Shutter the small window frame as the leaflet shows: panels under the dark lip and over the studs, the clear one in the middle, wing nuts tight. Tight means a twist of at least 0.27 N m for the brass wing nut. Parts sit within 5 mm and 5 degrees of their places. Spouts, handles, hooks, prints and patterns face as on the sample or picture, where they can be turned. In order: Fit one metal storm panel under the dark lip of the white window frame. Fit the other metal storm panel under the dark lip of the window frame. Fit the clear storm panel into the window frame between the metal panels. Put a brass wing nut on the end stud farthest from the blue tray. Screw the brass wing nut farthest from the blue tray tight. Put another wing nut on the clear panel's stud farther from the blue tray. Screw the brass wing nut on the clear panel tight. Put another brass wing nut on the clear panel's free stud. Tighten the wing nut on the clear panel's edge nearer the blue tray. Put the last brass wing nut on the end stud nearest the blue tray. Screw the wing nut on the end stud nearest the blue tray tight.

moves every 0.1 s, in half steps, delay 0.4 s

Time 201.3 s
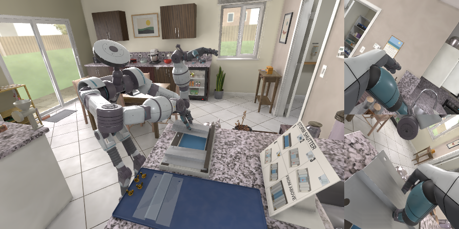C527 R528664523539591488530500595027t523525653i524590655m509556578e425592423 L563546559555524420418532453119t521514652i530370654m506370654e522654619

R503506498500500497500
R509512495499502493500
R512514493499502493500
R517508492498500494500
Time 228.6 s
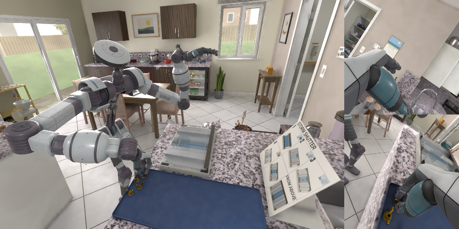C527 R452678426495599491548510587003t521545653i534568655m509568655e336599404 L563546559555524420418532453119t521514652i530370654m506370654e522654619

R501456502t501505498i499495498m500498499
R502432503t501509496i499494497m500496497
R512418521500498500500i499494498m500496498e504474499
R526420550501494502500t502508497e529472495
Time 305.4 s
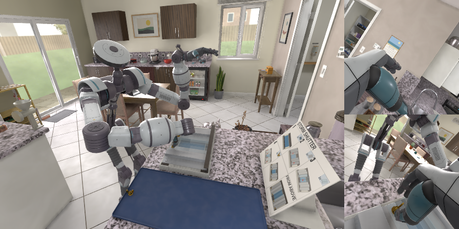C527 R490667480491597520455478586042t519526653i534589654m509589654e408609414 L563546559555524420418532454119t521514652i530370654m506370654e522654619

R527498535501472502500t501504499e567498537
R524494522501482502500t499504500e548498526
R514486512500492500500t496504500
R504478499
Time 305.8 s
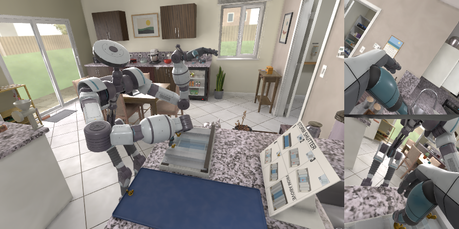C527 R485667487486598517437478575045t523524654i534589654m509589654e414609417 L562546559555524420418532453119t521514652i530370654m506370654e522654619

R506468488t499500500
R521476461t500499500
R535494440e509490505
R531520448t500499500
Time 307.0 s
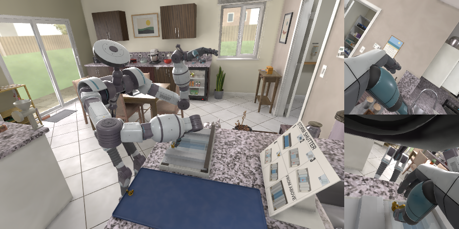C527 R494667479484597516431477569042t521527653i534589654m509589654e421608421 L562546559555524420418532453119t521514652i530370654m506370654e522654619

R498510494496494498500t500510500i500490500m500490500
R496508495495494496500t500511500i500489500m500489500
R495506496496494495500t500510500i499489500m500489500
R496506498496496495500t500504499i499499500m500498499
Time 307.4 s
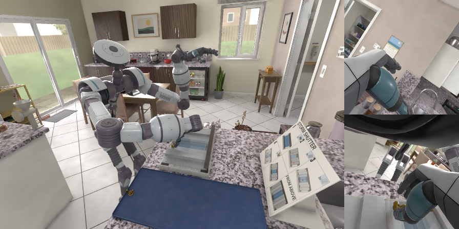C527 R494668478485598515429478567032t522532653i534585654m509585654e421609421 L563546559555524420418532453119t521514652i530370654m506370654e522654619

Rt501514495i499494498m500493497
R500500500498500497500t500501500i500498500m500498500
R500500500t500505499i500498500m500498500
Rt502516494i499494498m499495497
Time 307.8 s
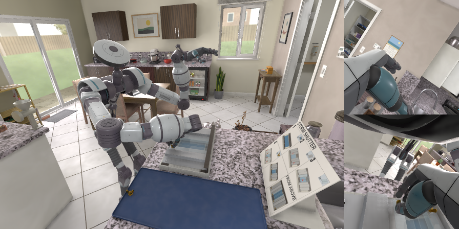C527 R493670477487598512426482565009t522544653i533574654m509573654e421608421 L563546559555524420418532453119t521514652i530370654m506370654e522654619

R498500501498502501500t503527488i498488495m499489494
R497500502498518501500t503523490i498491496m499491495e484494489
R497500502500538500500i498491497m499490496
R494500502500568497500t502521491e425502459
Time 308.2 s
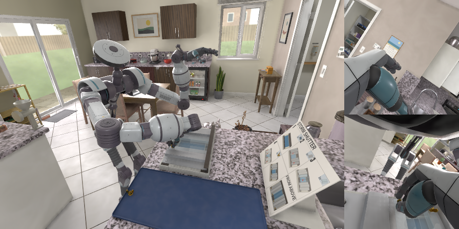C527 R493670477489599511426484566001t522549652i533570653m509570653e420608421 L563546559555524420418532453119t521514652i530370654m506370654e522654619

R491500505500592497500t502520492i499491497
R492500506500604500500t501519493i499492497m500491497e374502446
R493500508502608499500t501517494i499494498m500492497e368494451
R496502508502606499500t502515494i499496498m500493497e370484459
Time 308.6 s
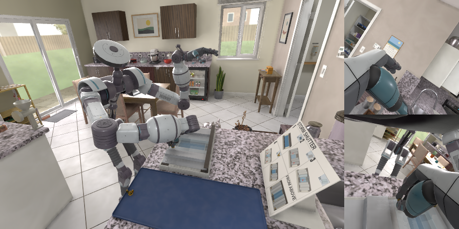C527 R493670478491599513445485582000t522550651i532570653m508569653e413608416 L563546559555524420418532454119t521514652i530370654m506370654e522654619

R496502508500604497500t501511496i500499499m499495498e380478469
R499502508500588497500t502509497i501501500m499496498e407472478
R501502507500572497500t502510497m499493497
R503502508502562499500t504513496i500498500
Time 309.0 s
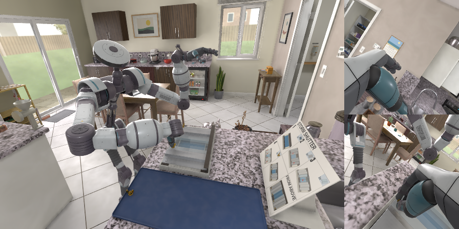C527 R492670479502599514515485598000t521549652i532567653m509570653e388607407 L562546559555524420418532454119t521514652i530370654m506370654e522654619

R504502505502558499500t505515495i499497499m499490496e465460494
R504502505500554497500t505515495m499490496
R504502505500552497500t506514496m499491496e480486498
R505502506500550497500e482528499
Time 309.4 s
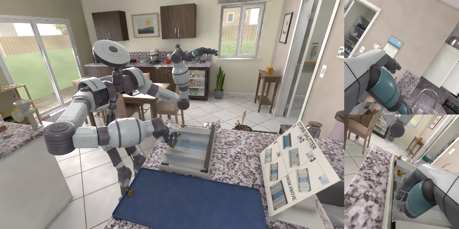C527 R492670480509599511563486576003t519547652i533568653m509573654e373600404 L562546559555524420418532454119t521514652i530370654m506370654e522654619

R506504505499550498500t508514496i500501501e484560499
R505504504499552498500e495564504
R507504502499554498500t511514496
R508502501500548497500t512513496i500501500m498489495
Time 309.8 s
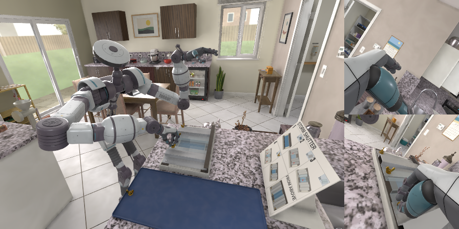C527 R492669481513599508586485549004t516545653i532565652m509575655e369598403 L562546560555524420418532454119t521514652i530370654m506370654e522654619

R507502499500538497500t513512497
R506502498499524498500t514514496
Rt515517495i500499499m498488494
Rt516520494i500498499m498486493
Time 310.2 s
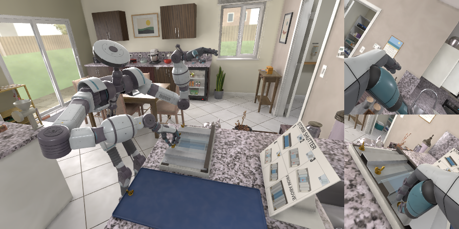C527 R492669482515599503597485519007t514544653i532566653m510576656e369608404 L562546560555524420418532453119t521514652i530370654m506370654e522654619

R505502496t517522493i500497499m498485493
R505502496499502498500t514520494m498486494
R502504496498482501500t506508498i499500500m499494498
R501504494498456501500t500499500i500502500m500501500
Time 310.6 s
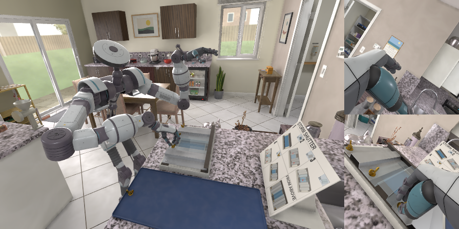C527 R493669482516599502598484510007t514544652i532566652m510576655e370610404 L562546560555524420418532453119t521514652i530370654m506370654e522654619

R499504493500444500500i500503500e489456496
R499502493500446500500t500498500m500502500e500448497
R501500494500450500500t500498500i500502501m500502500e509450498
R502498496500458500500t503495501i501507502m500503500
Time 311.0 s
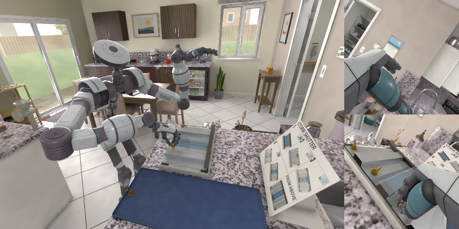C527 R492669482515599503596485525006t514544652i532565651m510576655e369607403 L562546560555524420418532453119t521514652i530370654m506370654e522654619

R501500494501466502500t505492501i501513503m500505500
R500500497501478502500t505493501i501512502m500505499
Rt504495500m500503499
Rt502498500i501503500
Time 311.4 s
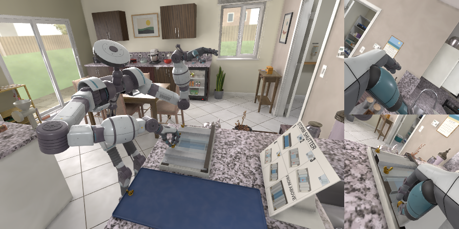C527 R492670481514599508581484556012t515541652i532569652m510578655e369598403 L563546559555524420418532453119t521514652i530370654m506370654e522654619

R500500500
R500498500t501503500i501500500m499499500
R500488500
R499474498t502512497i499496499m499495498e493484498
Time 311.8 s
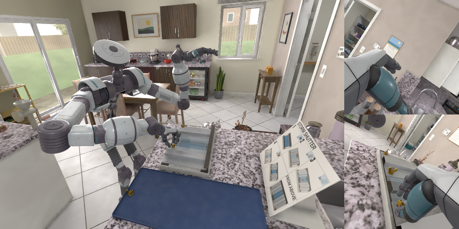C527 R492670481512599509576485563028t521534653i533581654m510583654e370599403 L563546559555524420418532453119t521514652i530370654m506370654e522654619

R492458486500496500500t500501500i500499500m500498500e486478498
R481448472498492501500t500505499i499498500m500498500
R465454446498484504500t501512496i499494498m500494498
R450468422495478506500t500497501i500500501m500500501
R440484407495474506500e442502500
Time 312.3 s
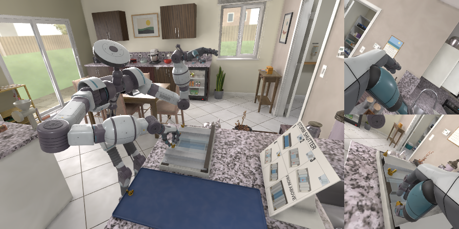C527 R492666480512599509576485563018t522541652i534579654m509580653e369596403 L563546559555524420418532453119t521514652i530370654m506370654e522654619

R441490404493472508500t499490503e447500501
R441494404493470508500e453500501
R439500405493472508500e458502502
R439500405492472506500e461500502
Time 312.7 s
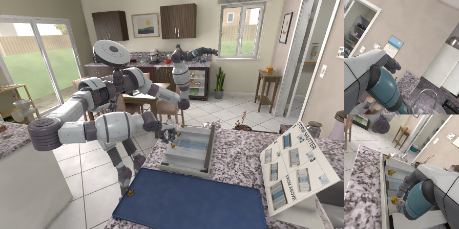C527 R484658468509599508568488572014t522543652i533578654m509578654e358596402 L563546560555524420418532454119t521514652i530370654m506370654e522654619

R439500405492472506500e471500502
R440500403491472507500e474498502
R438502404491472507500e474498502
R439502405491472505500e477496503
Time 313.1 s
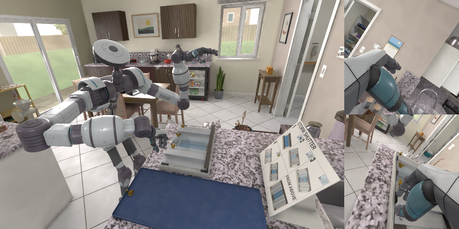C527 R472657449504600505553494585022t521537653i534579655m509579655e348596403 L563546559555524420418532454119t521514652i530370654m506370654e522654619

R440506407491472505500e484498502
R442506409491472505500e484496502
R441508411489474506500
R445516416491476505500
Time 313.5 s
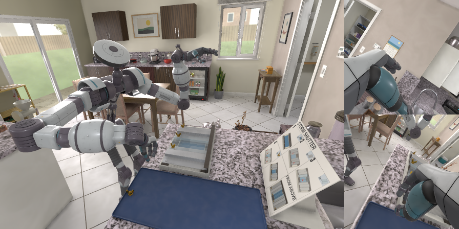C527 R459657430501600500535500594022t521537653i534579655m509579655e342596404 L563546559555524420418532454119t521514652i530370654m506370654e522654619

R450522422491478505500
R457536435492480503500
R468546449494484502500
R482548471e500504500
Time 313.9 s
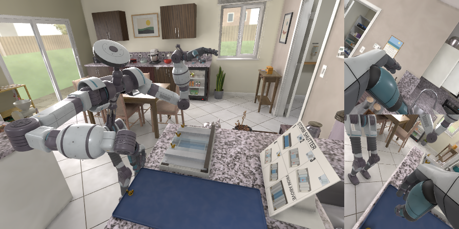C527 R447658411500600494517506598022t521537653i534579655m509579655e338596404 L563546559555524420418532454119t521514652i530370654m506370654e522654619

R493540488497498502500
R499522498
hold
hold
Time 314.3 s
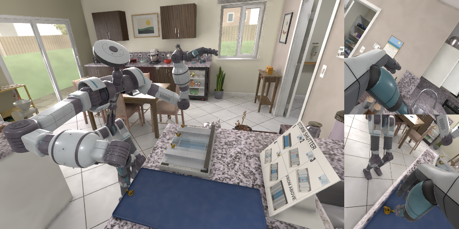C527 R439665399501600491504509599022t521537653i534579655m509579655e337598404 L562546559555524420418532454119t521514652i530370654m506370654e522654619

hold
R502512499500498500500
R502522499
R502532499500498500500
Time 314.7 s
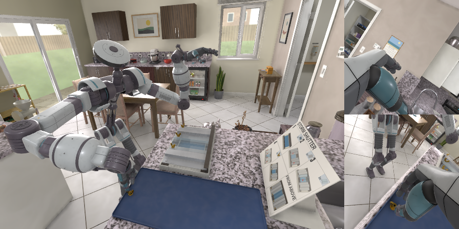C527 R439669398500599490504510599022t521537653i534579655m509579655e337598404 L563546559555524420418532453119t521514652i530370654m506370654e522654619

R502532499
R500532500
R498526501
R498514501
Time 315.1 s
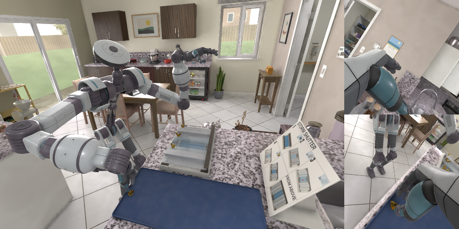C527 R439672398500599490503510599022t521537653i534579655m509579655e338599404 L563546559555524420418532453119t521514652i530370654m506370654e522654619

hold
R500500500
hold
Rt500503500i500497500m500497500
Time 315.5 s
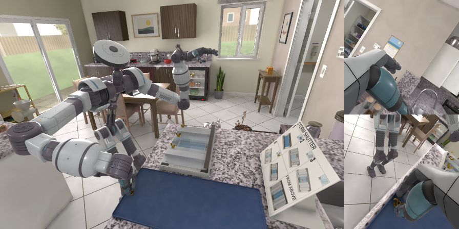C527 R439678398500599490503510599022t521537653i534579655m509579655e339601404 L563546559555524420418532453119t521514652i530370654m506370654e522654619

Rt500506500i500494500m500494500
Rt500506500i500493500
Rt500505500i500493500m500494500
Rt500505500i500493500m500494500
Rt500505500i500493500m500494500
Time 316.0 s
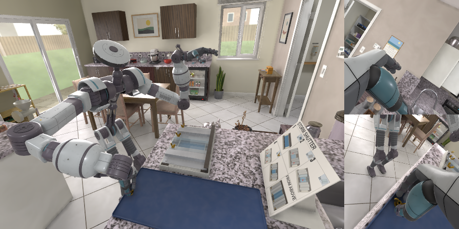C527 R439678398500599490503510599016t521540653i534576655m509576655e339601404 L563546559555524420418532453119t521514652i530370654m506370654e522654619

Rt500505499i500494499m500494499
Rt500505500
R500498500t500503499i499497499m500498499
R500486500t501506498i499496499m500498499
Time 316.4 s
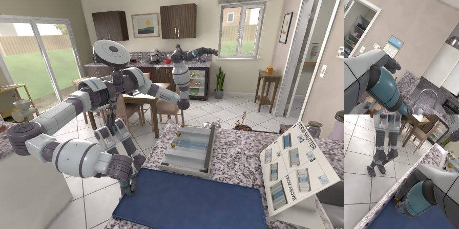C527 R439678398500599490503510599002t522546654i534568656m509569655e339601404 L563546559555524420418532453119t521514652i530370654m506370654e522654619

R501468502t501510496i499494498m500496498
R502442503i499494498e497480500
R506424508500502500500t501509497i498494498m500495498e497474500
R524416524496514501500
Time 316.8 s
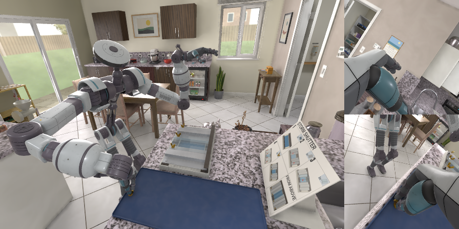C527 R439677398500599490503510599000t521549653i534565655m509566654e339600404 L563546559555524420418532453119t521514652i530370654m506370654e522654619

R542424544492526503500
R557442560492534503500t501508497i499495498
R563466565492538503500t501508497
R564484567492538503500e535486496
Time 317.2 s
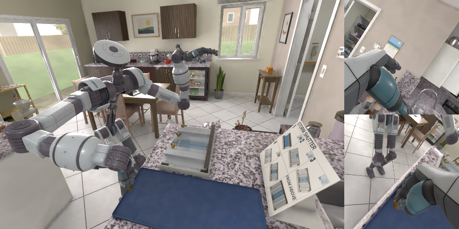C527 R441664400500599488506512599000t521552652i533563654m509564654e338596404 L562546559555524420418532453119t521514652i530370654m506370654e522654619

R566492565492538503500t501507498e538484496
R563496565494540505500e540486497
R564502567494540505500e548490496
R564502567492538506500e553490497
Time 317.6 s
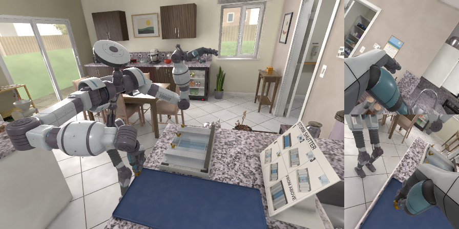C527 R453655413493598483530518594000t521553651i533562654m509564654e343593403 L563546559555524420418532453119t521514652i530370654m506370654e522654619

R566502565492538506500e562488498
R565502564494538505500e564482501
R562508561495538506500
R561508559496536505500
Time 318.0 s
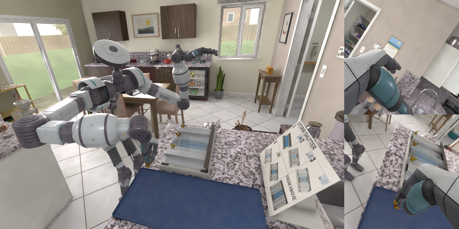C527 R465655426483597481554525581000t521554652i533562654m509564654e353591403 L563546559555524420418532453119t521514652i530370654m506370654e522654619

R557516557496534505500
R550524552496530505500
R543534542498526504500e557496509
R527538525500516503500e538502506
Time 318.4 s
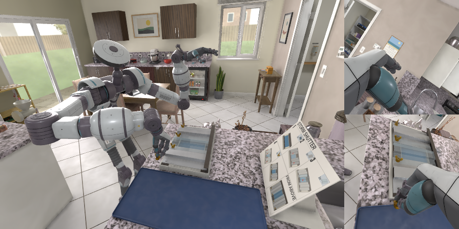C527 R478655439473595483571531563000t521554652i533562654m509564654e367588403 L563546559555524420418532453119t521514652i530370654m506370654e522654619

R510534510500508500500
R500522503
Rt501503499i499497499m499498499
R499500498
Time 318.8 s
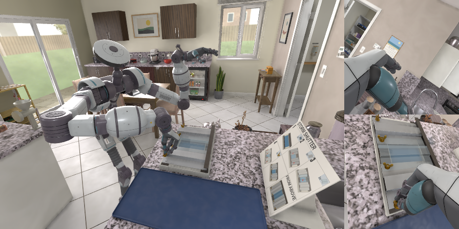C527 R486661447466593487580535548000t521554652i533562654m509564654e379587405 L563546560555524420418532453119t521514652i530370654m506370654e522654619

hold
hold
R500502500500500497500
R499502498501500494500
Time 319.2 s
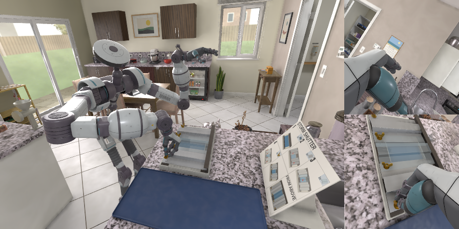C527 R486664448467594488581535547000t521554652i533562654m509564654e379589405 L562546559555524420418532453119t521514652i530370654m506370654e522654619

R496502498502500493500
R496502498504500492500
R497504500504500492500
R499504498503500490500
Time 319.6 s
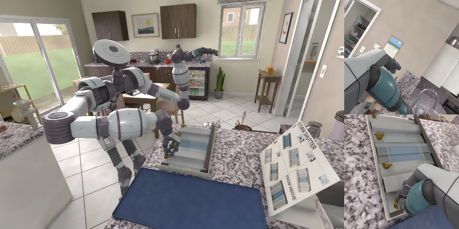C527 R486665448469594488581533548000t521554652i533562654m509564654e378589404 L563546559555524420418532453119t521514652i530370654m506370654e522654619

R497504500503500490500
R497504500504500492500
R497504500504500492500
R499502498502500493500
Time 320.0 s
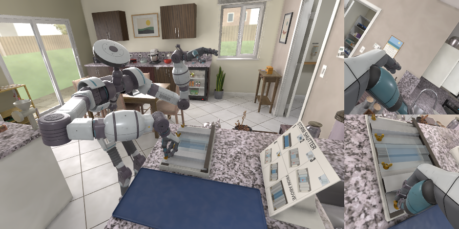C527 R486665447474596490583528548000t521554652i533562654m509564654e373591404 L563546559555524420418532454119t521514652i530370654m506370654e522654619

R499502498
Rt501505499
Ri500496499
hold
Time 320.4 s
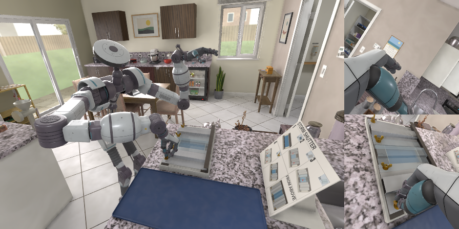C527 R486666447480598492585522549000t521553652i533562654m509564654e370593403 L563546559555524420418532454119t521514652i530370654m506370654e522654619

Rt501505498i499495498m500497498
R498502501502500496500t501504499i499496499m500497499
hold
R497506500503500498500
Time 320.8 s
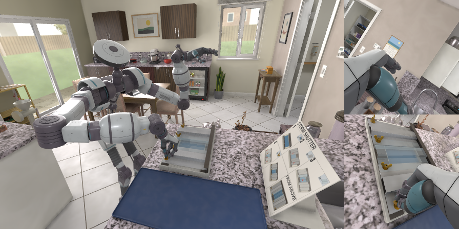C527 R486666447480598492585521549000t522554652i534562655m509564654e369593403 L563546559555524420418532453119t521514652i530370654m506370654e522654619

R499506498
R500510500t501506498m500497498
R500508500
R500510500
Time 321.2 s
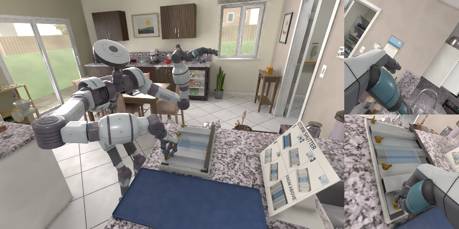C527 R486667448482598493585519549000t522553652i534561654m509563654e368593403 L562546559555524420418532453119t521514652i530370654m506370654e522654619

R500510500
R500508500500508500500
R500504497500516500500
R500504497500526500500t500507497i499496498m499496498e492490499
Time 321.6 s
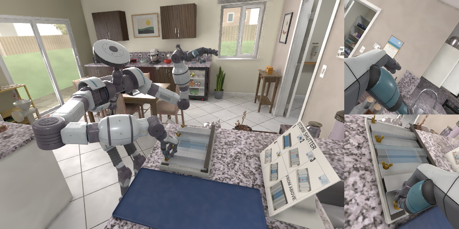C527 R485668447482598494585519549000t522554652i534561654m509563654e368594403 L563546559555524420418532453119t521514652i530370654m506370654e522654619

R499504496500534500500t500508497i498495498m499495498
R499504496500540500500t500509497
R499504496500540500500
R499504496499540498500
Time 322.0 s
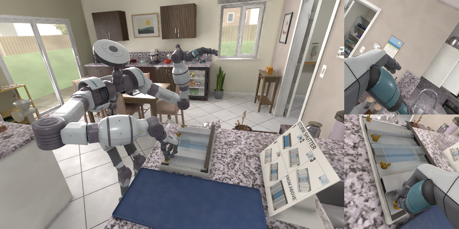C527 R486669447481598496590519540000t522554652i534560654m509564654e367594403 L563546560555524420418532453119t521514652i530370654m506370654e522654619

R499504496499540498500
R499504496500540500500e494494499
R499504496500538500500
R499504496500524500500
